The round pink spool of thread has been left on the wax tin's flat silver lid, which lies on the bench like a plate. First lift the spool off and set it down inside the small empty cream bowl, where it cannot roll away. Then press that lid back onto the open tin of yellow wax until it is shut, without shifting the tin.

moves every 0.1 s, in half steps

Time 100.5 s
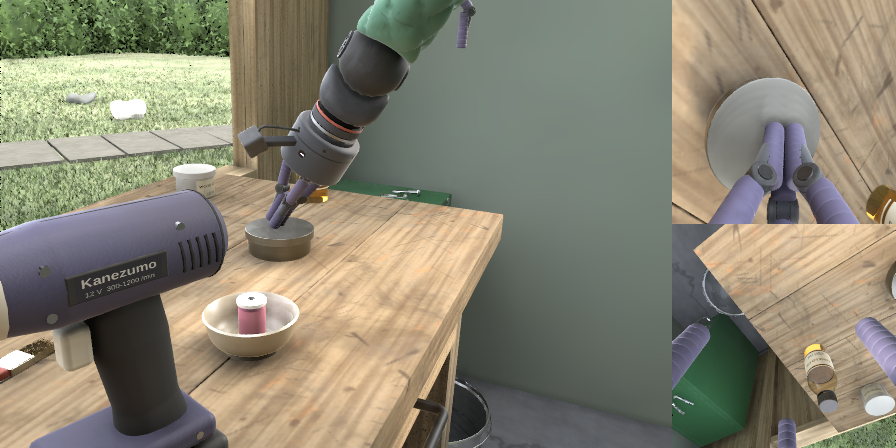C519 R531508471500600500460500408102e611416453 L483562438453584526426446541002e554455369

hold
hold
hold
L522544490
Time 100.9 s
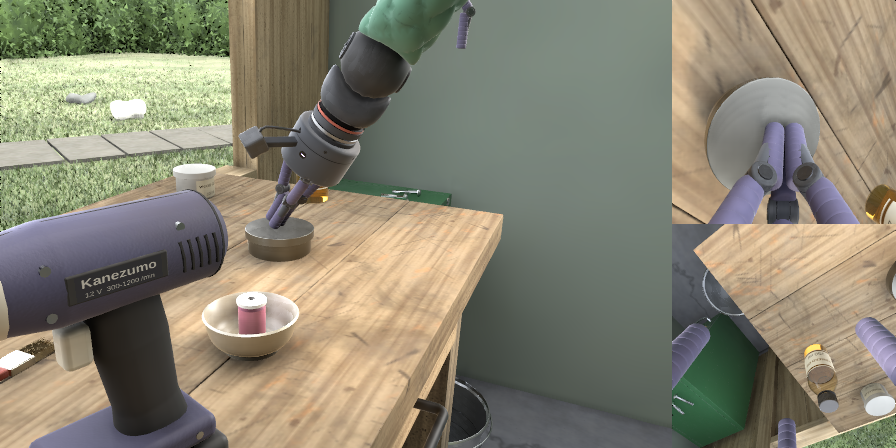C519 R531508471500600500460500408102e610417453 L483562438452584526426446541002e555455369

L515528494
L507508496
L503488498496500493540
L505460497497500495540
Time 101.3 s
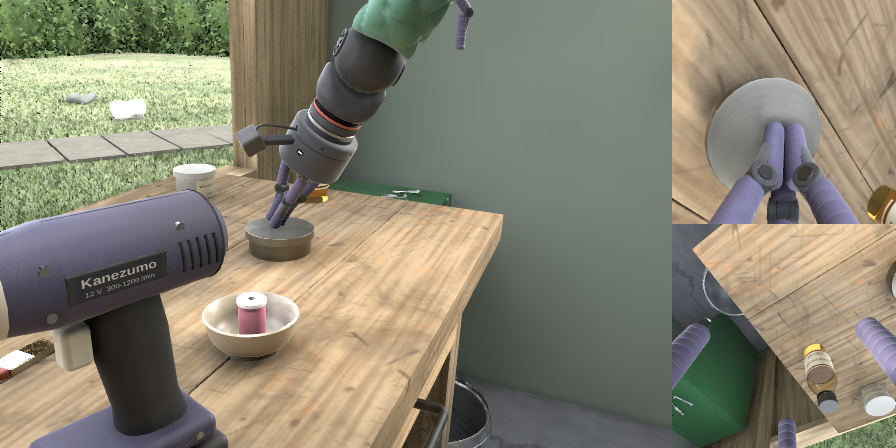C519 R530509471500600500460500408102e611416453 L483561438455586524425449542002e554454369

L510428494499500498540
L519394489500500500540
L533384481500500500540
L542394477500500500540
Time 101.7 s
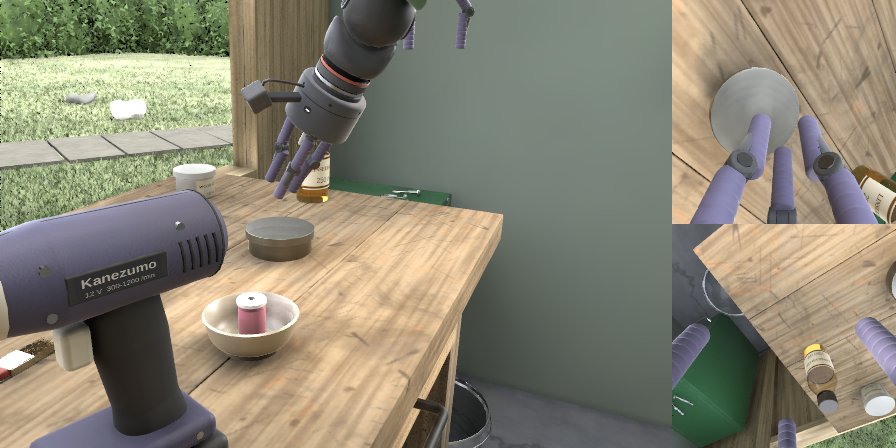C519 R531508471500600500460500408102e611416453 L486547436456586524424450542033e556444367

L541410475500500500540
L531440482500500500540
L518466488499500498539
hold
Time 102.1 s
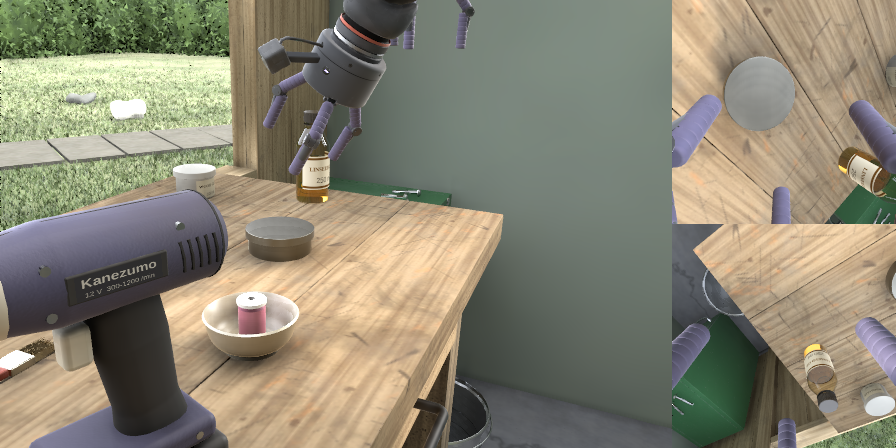C519 R531508471500600500460500408102e611416453 L490538434456586524424450542101e560433363

hold
L503498498
hold
hold
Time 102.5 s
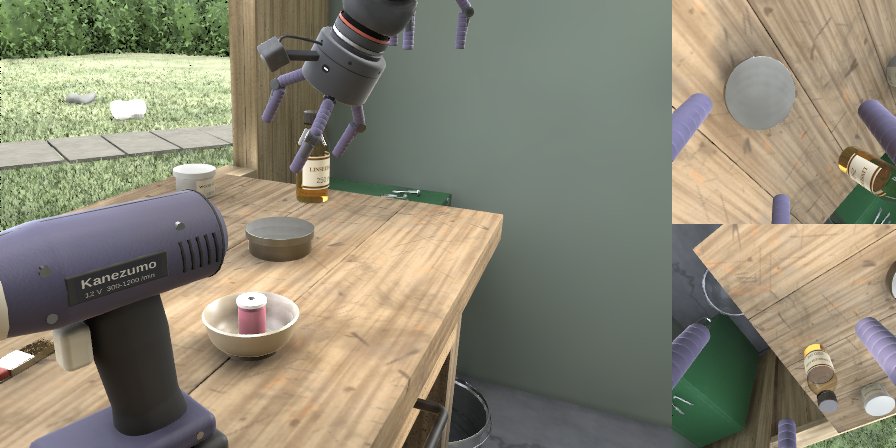C519 R530508471500600500460500408102e611416453 L490538434456587524424450542102e560432363

hold
hold
hold
hold
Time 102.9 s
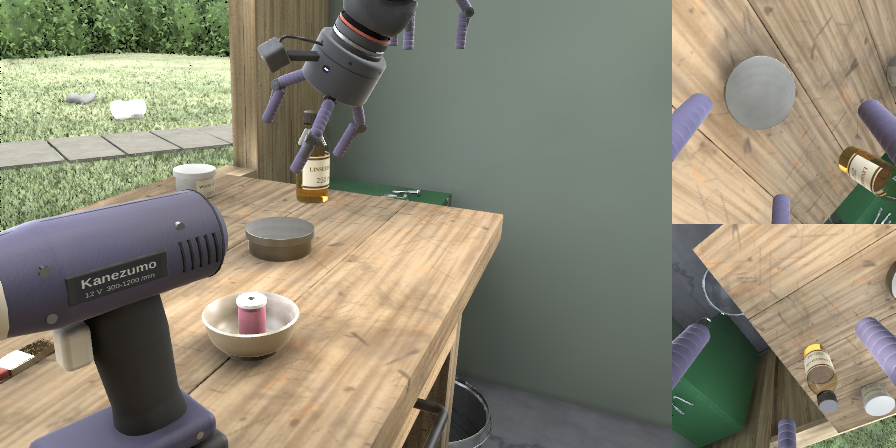C519 R530508471500600500460500408102e611416453 L490538434456587524424450542102e560432363

done
